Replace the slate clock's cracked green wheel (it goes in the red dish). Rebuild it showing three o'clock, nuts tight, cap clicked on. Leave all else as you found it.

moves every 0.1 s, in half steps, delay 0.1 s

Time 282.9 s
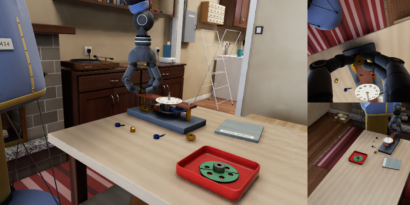C514 R489544472500600500591500542015t500479659i515514660m485519660e449426376

R504500495500502500500
hold
R504500495500504500500
R504500495500524500500e496498494
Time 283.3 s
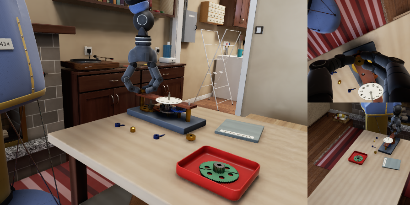C514 R489544472500600500593500537015t500479659i515513660m485519660e449426376

R504500495502540501500
R502500494502530501500
R502500494
hold
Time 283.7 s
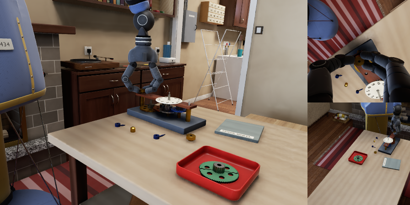C514 R489544472500600500598500518015t500479659i515513659m485519660e450427375

hold
Rt500504498i500498499m500496498
R502500494500498500500t500499500i500499500m500499500
R502500494500486500500t500499500i500502500m500501500
R502500494500472500500t500498500i500503500m500503500
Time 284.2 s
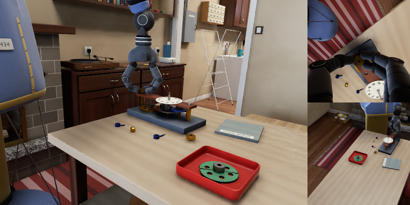C514 R489544472500600500598500520017t500477659i515513660m485519660e450427376

R500502494500450500500t500497500i500505500m500504500e491482501
R502502494500426500500t500496500i500510500m500504500
R501500496500416500500i500510500
R501500498500416500500t500500499i500509500e490476505
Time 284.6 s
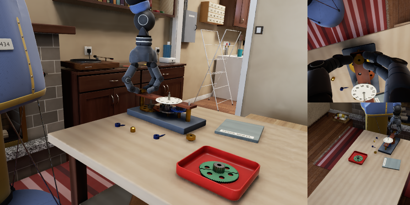C514 R489544471500600500580500560026t500473659i515521660m485523660e449424376

R499500502500416500500t500501500i500504500
R499500502498416499500i500499500e490474509
R499502502498416499500t500501500i500498500
R499500502500422500500e490476509
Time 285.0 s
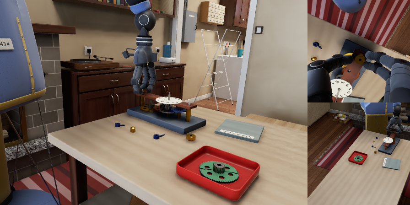C514 R490544471500600500527500596028t500474659i515525660m485524660e447420378

R499500502500452500500
R499500502
hold
hold
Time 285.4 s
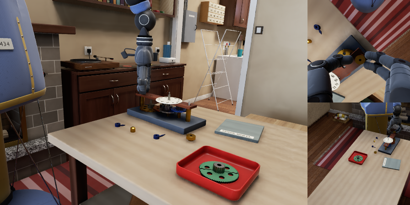C514 R490544471499600500498500600028t500474658i515524660m485524660e446416380

R494500504t500504500i500496500m500495500
R492500506i500495500
Rt500504500i500495500m500495500
Rt500499500i500495500m500495499
Rt500498500i500495500m500500499
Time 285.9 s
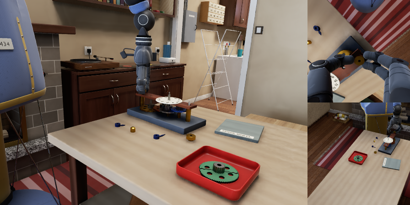C514 R489544471500600500498500600020t500478659i515520660m485520661e446416380

R499502504500504500500i500495500
R497502501500522500500t500501500i500500499m500499500
R497500501500542500500t500503499i500500499m500497499
R497502501500560500500t500505498i500498499m500495499e502512488
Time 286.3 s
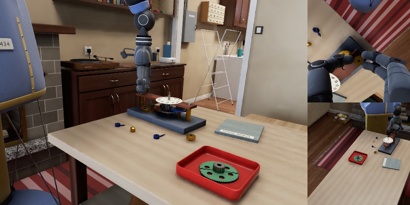C514 R489544472499600500502500600020t500476659i515516660m485520660e446417380

R497502503500572500500i500497499m500495498
R497502503500574500500t500504498
R497502503500570500500m500495498e504516489
R499502502500544500500t500505498i500498499m500493497
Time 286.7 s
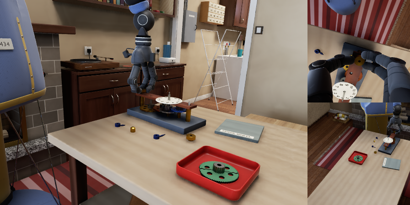C514 R489544472500600500554500584016t500478658i515515659m485520660e448422378

Rm500492497
R501500498500502500500
hold
R498502499500504500500t500505498i500498499m500491496
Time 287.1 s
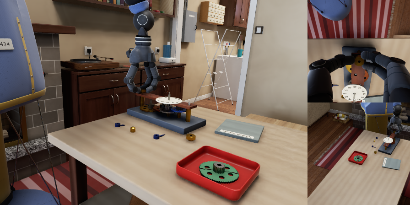C514 R489544472500600500569500572016t500479658i515514659m485520660e448422377

R498502499500522500500t500506498i500497499m500490496
R500500500500540500500
R500500500500530500500
Rt500506497i500496498
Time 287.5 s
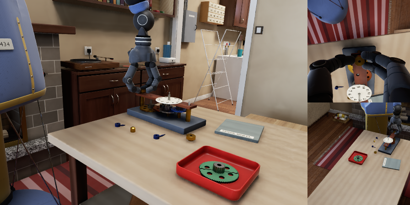C514 R489544472500600500580500560015t500480658i515515659m485519660e449424377

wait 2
Rt500503498i500498499m500496498
Rt500500501i500500501m500499500
Rt500498500i500502500m500501500
Rt500497500i500503500m500503500
Rt500496499i500504499m500504499
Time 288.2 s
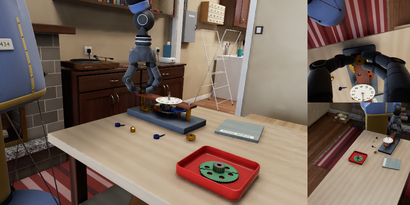C514 R489544472500600500583500556017t500478658i515516660m485519661e449425376

Rt500494500i500509500m500506500
Rt500497500i500509500m500505500
Rm500503500
Rt500500501i500502501
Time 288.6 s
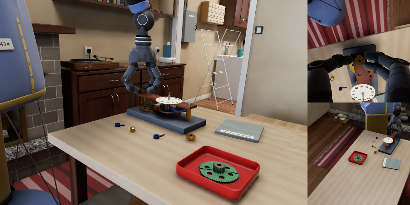C514 R489544472500600500583500556029t500473658i515524659m485525660e449425376

hold
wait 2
R497496501
R497490501
R501482498500496500500e490480499
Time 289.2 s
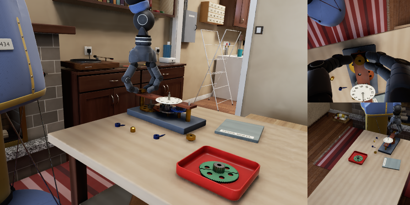C514 R489544472500600500583500556031t500473659i515526660m485526660e449424376

R505474493500486500500
R513474481498466499500
R523480464498440499500
R531484454500426500500e473474480
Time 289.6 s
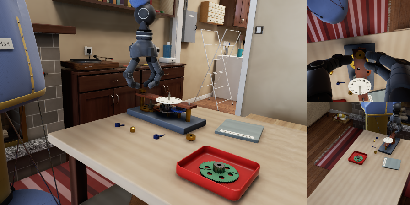C514 R490539469500600500574500567030t500473659i515526660m485526660e446420375

R533490450500422500500e473472482
R532494452498420499500e476476483
R533496450498420499500e479478486
R533498450498418499500e481480489
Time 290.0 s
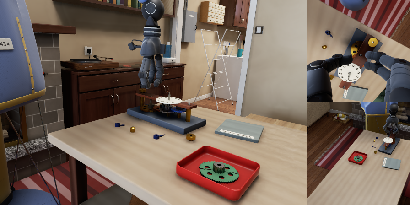C514 R498536458500600500524500597030t500473659i515526660m485526660e441415371

R533500450498418499500e482480491
R532502452498420499500e483482494
R530504451499420497500e480470503
R533504450501418498500e480466510
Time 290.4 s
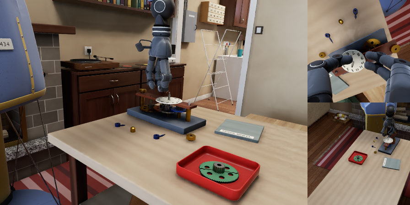C514 R505536446499600500462500593030t500473659i515526660m485526660e437411369

R533506448498416499500e486474510
R533510448498416499500e493484508
R535512449499416497500e494486506
R533514448499416497500e495488509
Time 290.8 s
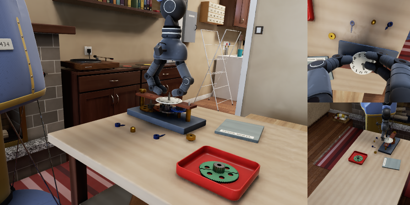C514 R513537434499600500414499551030t500473659i515526660m485526660e434405371

R531516447498416499500e500490513
R533520448498416499500e503492516
R535528449501416498500e507496517
R536534447499414497500e511504517
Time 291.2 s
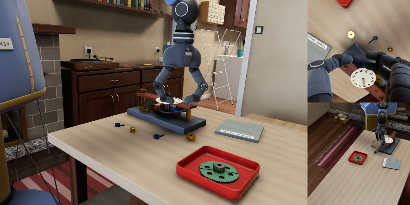C514 R521541422499600500401499489030t500473659i515526660m485526660e433403374

R531544449499420497500e519524500
R525556458498432499500e525544483
R516554472498456499500e524552475
R506542489501480498500e517546470
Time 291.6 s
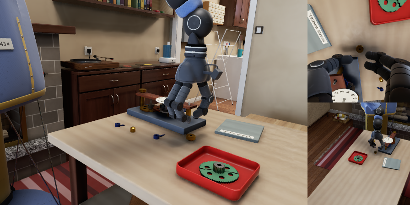C514 R528551411499600500425500434030t500473659i515526660m485526660e437408374

R501522498501492498500e510530478
Re505512493
hold
hold
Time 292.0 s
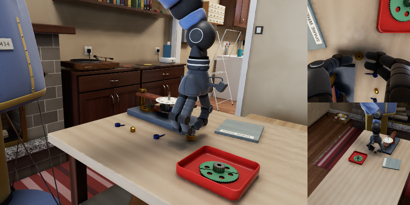C514 R529557409500600501432500427030t500473659i515526660m485526660e439414370

R499510504498502499500e508516494
R501522504e511528487
R501528503e513538481
R499528502e512544477
